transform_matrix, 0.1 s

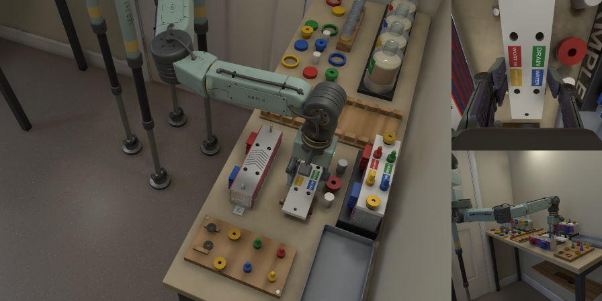R 847 -128 47, 0 -1 -100, 90 44 0, 55. Base. Camera 1169 -644 889, -48 40 -78, 65 76 -1
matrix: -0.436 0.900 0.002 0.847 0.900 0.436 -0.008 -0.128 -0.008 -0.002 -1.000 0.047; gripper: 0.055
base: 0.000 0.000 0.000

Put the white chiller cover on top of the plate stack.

matrix: -0.436 0.900 0.001 0.836 0.900 0.436 -0.009 -0.134 -0.008 -0.003 -1.000 0.087; gripper: 0.046
